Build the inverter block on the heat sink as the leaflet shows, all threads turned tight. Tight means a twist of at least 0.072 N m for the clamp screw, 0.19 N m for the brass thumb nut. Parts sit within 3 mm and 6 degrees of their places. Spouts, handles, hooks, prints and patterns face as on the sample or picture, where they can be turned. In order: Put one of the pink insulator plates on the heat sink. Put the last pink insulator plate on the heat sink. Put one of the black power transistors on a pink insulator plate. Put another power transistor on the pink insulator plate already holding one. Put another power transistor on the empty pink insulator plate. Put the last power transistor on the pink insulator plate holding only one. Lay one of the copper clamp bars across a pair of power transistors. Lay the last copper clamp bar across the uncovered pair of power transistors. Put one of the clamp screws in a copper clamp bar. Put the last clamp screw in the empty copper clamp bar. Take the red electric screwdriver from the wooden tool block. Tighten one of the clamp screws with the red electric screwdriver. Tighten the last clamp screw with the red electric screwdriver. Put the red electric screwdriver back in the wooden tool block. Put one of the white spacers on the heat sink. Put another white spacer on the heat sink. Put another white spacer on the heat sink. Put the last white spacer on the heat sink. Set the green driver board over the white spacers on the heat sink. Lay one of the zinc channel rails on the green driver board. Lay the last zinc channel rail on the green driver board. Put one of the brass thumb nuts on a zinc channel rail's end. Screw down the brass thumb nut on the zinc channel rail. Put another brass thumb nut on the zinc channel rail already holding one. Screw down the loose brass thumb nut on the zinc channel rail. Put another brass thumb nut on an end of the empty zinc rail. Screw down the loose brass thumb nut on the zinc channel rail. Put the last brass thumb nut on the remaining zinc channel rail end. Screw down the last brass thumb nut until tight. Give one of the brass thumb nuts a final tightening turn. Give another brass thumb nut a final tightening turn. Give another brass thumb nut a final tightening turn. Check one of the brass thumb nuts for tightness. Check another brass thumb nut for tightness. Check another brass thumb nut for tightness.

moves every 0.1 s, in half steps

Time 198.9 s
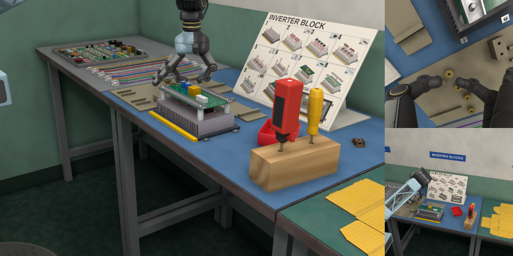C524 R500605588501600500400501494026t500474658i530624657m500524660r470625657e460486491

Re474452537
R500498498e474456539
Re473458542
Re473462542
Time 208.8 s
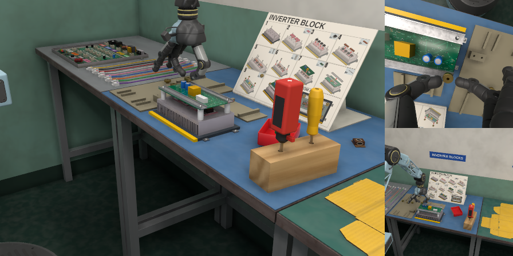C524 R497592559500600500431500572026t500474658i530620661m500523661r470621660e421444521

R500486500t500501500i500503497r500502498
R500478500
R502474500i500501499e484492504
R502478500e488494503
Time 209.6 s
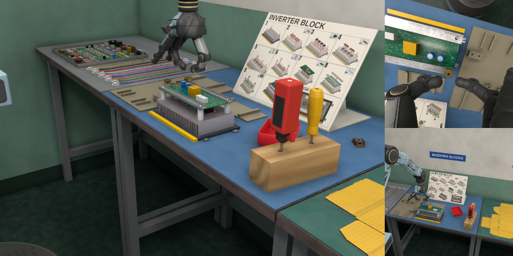C524 R497586559500600500431500572025t500474658i530625657m500523661r470624657e418442520

hold
hold
R500500498
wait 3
Rt500502503i500502498m500498501r500501499
hold
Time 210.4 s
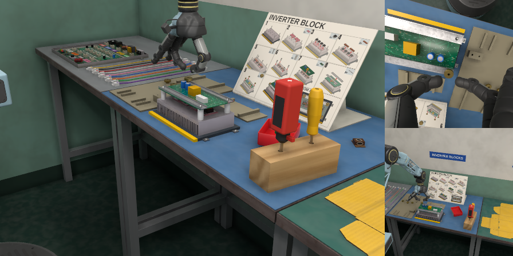C524 R497586559500600500431500572024t500475659i530625656m500523661r470625656e418442520

Rt500502503m500498501
Rt500502503m500498501
Rt500502503m500498501
Rt500502503m500498501
Rt500502503m500498501
Rt500502503m500498501
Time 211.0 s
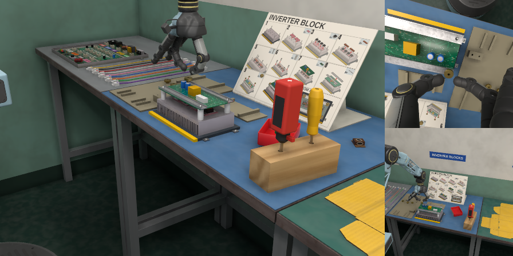C524 R497586559500600500431500572018t500478665i530625657m500519663r470625656e418442520

Rt500502503m500498501
Rt500503502m500498501
Rt500504501m500498501
Rt500505500m500498501
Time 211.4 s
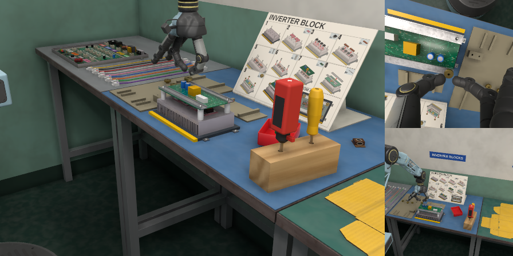C524 R497586559500600500431500572013t500481667i530625657m500517664r470625656e418442520

R500500500500498500500t500506500m500498501
R500500500500484500500t500506499m500498501
R500500502500468500500t500506499m500498501
R500500500500456500500t500506499m500498501
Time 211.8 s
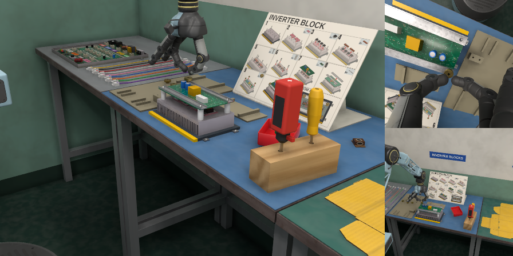C524 R497586559500600500420500560004t500488667i530625657m500515666r470625656e418442519

R500500498500448500500t500506499m500498501
R500500498500436500500t500506499m500498501
R500500500500424500500t500506499m500498501
R500500500500420500500t500505499m500498501
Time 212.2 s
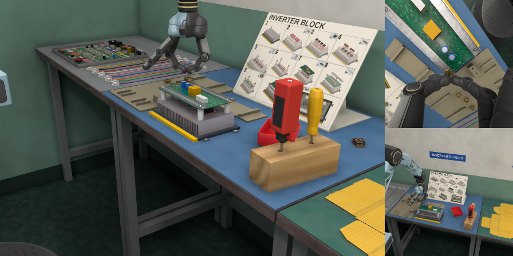C524 R497586559500600500402500521000t500493666i530625657m500514667r470625656e421443514

R500500500500422500500
R500500500500432500500
R500500500500442502500m500498501
R500502500502452502500t500502500e521512457
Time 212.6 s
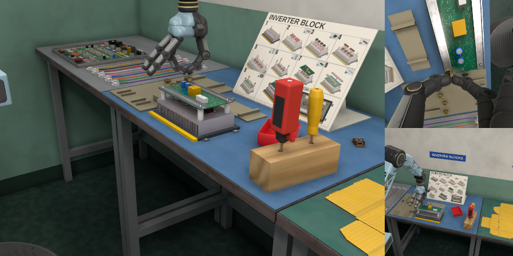C524 R497586559500600500405500470000t500494667i530625657m500515669r470625656e423444508

R500506500502460500500e528516446
R500510498500478500500t500501501m500498501e523514459
R500510500500496500500t500500501e517512478
R500510502500516500500t500499502e511508489
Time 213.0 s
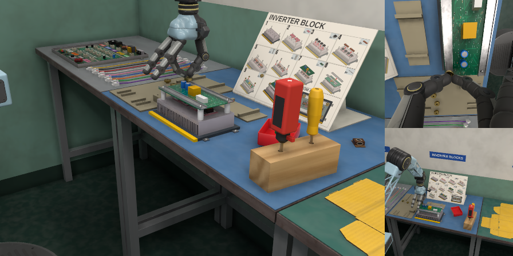C524 R497588559500600500411500454000t500495669i530625657m500515671r470625656e428447500

R500508500500534500500t500498503m500498501e502502502
R500506498500554500500t500498503
R500508498500570500500
R500508500500584500500t500496503m500498500
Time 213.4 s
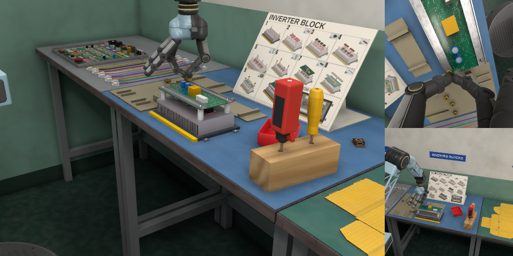C524 R497588559500600500400500495000t500496669i530625657m500516672r470625656e427446502

R500508500498594500500
R500508500498598500500m500498500
R500508500500598500500t500496503
R498508500500598500500t500495504m500498501
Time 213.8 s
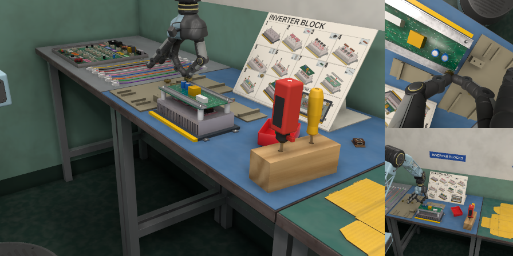C524 R497588559500600500421500561000t500496670i530625657m500515673r470625656e423444510

R500508500500598500500
R500510500500598500500t500495504m500498501
R500510500500598500500t500494504m500498501
R500510500498598500500
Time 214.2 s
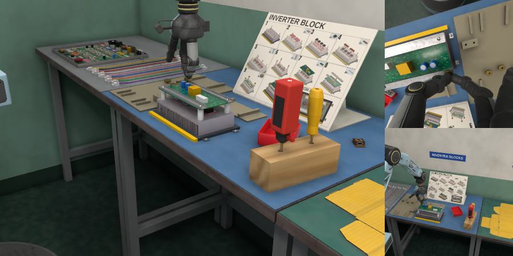C524 R497588559500600500481500598000t500495671i530625657m500514674r470625656e420443517

R500510500498598500500m500498501
R500510500500598500500m500498500
R500512498500598500500m500498500
R500512498498598500500m500498500
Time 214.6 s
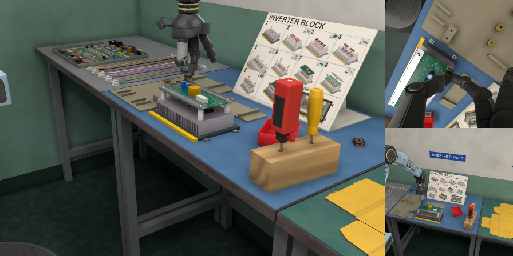C524 R497588559500600500550500587000t500494671i530625657m500513674r470625656e417443525

R500512498498598500500
R498512498500598500500
R498512498500598500500
R498510500498598500500
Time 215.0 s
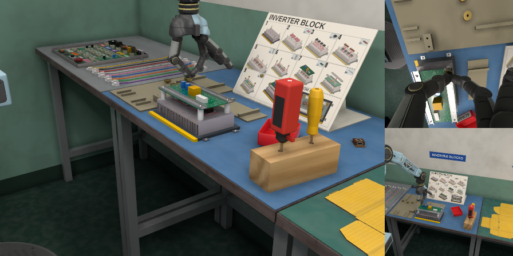C524 R497588558500600500595500532000t500494671i530625657m500513674r470625656e414443532

R498510500498598500500e486510550
R496510502500596500500m500498500e486512550
R496510502500596500500e485512546
R498510504498598500500
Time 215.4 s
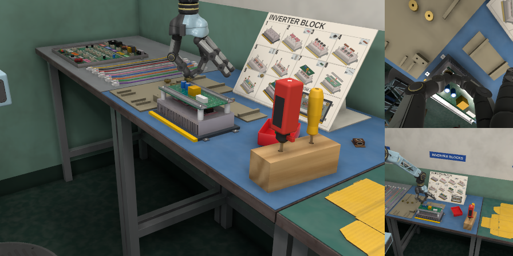C524 R497588558500600500593500462000t500494671i530625657m500513674r470625656e410445541

R498510504498598500500
R498510504500598500500
R498510502500598500500t500495503m500498500
R498510502500598500500t500494503
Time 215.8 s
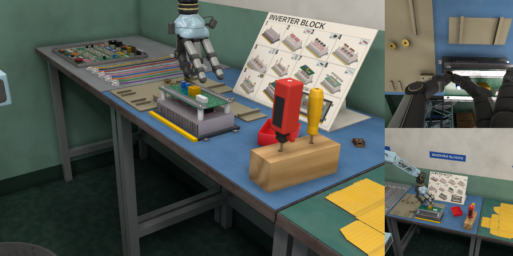C524 R497588558500600500545500411000t500493672i530625657m500513675r470625656e407447550

R500510504500598500500t500493504
R500510504498598500500t500492504
R500510504498596500500t500491504
R500510504500596500500
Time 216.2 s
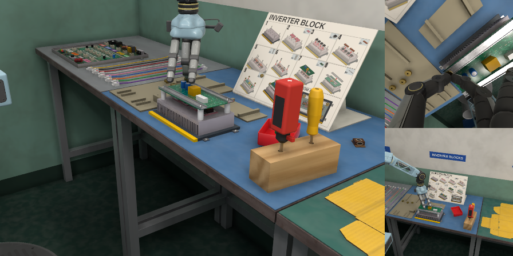C524 R497588558500600500475500403000t500493672i530625657m500513675r470625656e403451559

R500510504500598500500
R500510504500598500500m500498500
R502510504500598500500e487538556
R502510504500590500500e483546562
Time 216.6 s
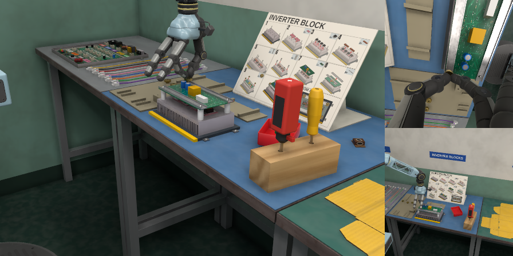C524 R497588558500600500418500443000t500492672i530625657m500513675r470625656e400457569

R504510502498580500500e487544556
R504510502498566500500
R504510502500550500500t500493504
R504510502500530500500
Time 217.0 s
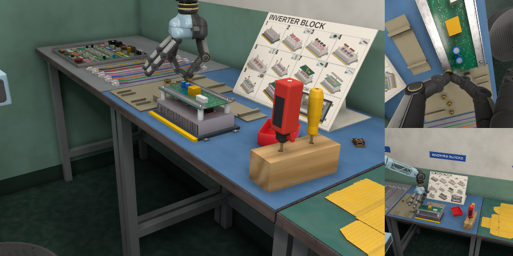C524 R497588559500600500401500483000t500492672i530625657m500513675r470625656e398463577

Rt500494503
hold
R502510500
hold
R502500500m500498500
R502490500
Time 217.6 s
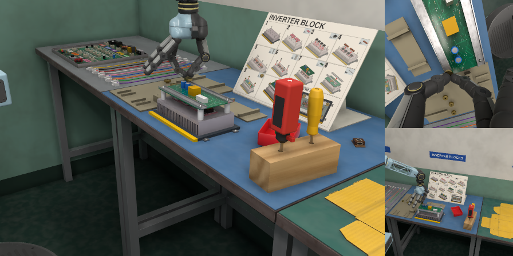C524 R497587558499600500401499485000t500490673i530625657m500512675r470625656e398464577

R502488500500488498500t500495503
R502490502500470498500t500498502
R500496502502450500500t500499502
R500500502502434500500t500500501
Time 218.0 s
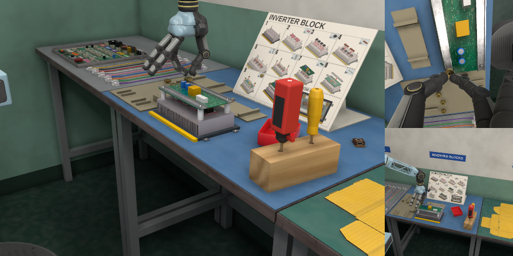C524 R497586559500600500409500459001t500486676i530625657m500511675r470625656e398460574

R500500500500420500500
R500498500500410500500t500501500
R500500500500406500500
R500498498500406500500e512476462
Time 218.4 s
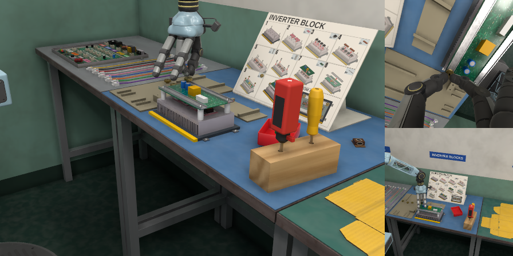C524 R497586559500600500455500411001t500487676i530625657m500511675r470625656e400454565

R498500500500406500500
R500500502502404500500
R500500498502404500500
R500500498500406500500
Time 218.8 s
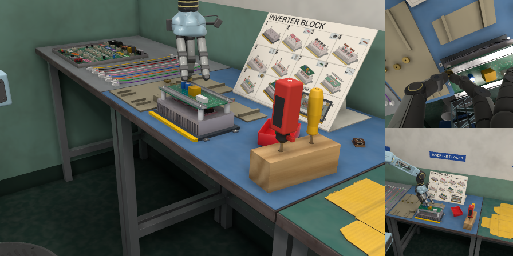C524 R497586559500600500524500403000t500487676i530625657m500511675r470625656e403449556

R500500500500406500500
R500500500500404500500
R500500500500404502500
R500500500500406502500
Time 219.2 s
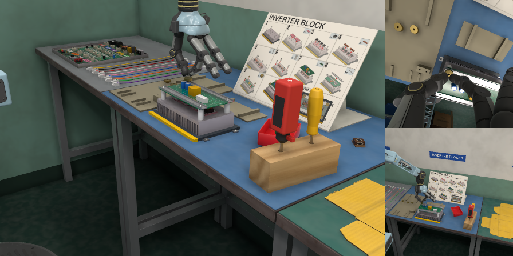C524 R497586559500600500582500443000t500487676i530625657m500511675r470625656e407446547

R500500500502406500500
R498498500502404500500
R498498498500404500500e512492466
R500502498500406500500
